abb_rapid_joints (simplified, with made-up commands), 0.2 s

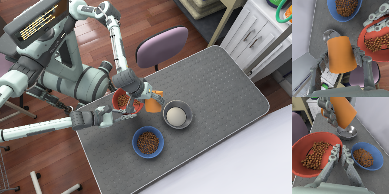R joints -25 120 21 122 -80 10 20, 594 -183 968, 68 55 -49, 56 -82 -15, 6. L joints 119 -14 -103 44 99 -92 -27, 671 -115 1033, 40 17 -90, -90 -11 -42, 73. Torso joints 283. Camera 734 -391 1779, -13 35 -93, 93 37 1
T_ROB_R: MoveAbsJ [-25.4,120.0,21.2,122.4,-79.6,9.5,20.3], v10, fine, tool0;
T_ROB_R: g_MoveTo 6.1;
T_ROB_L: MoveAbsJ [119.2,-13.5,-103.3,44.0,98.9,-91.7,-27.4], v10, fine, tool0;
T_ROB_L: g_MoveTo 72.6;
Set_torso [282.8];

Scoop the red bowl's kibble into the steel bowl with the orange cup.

T_ROB_R: MoveAbsJ [-25.7,119.1,25.6,120.8,-76.5,16.6,11.8], v100, fine, tool0;
T_ROB_R: g_MoveTo 0.4;
T_ROB_L: MoveAbsJ [115.0,-13.6,-104.5,42.2,93.2,-82.6,-31.9], v300, fine, tool0;
T_ROB_L: g_MoveTo 66.7;
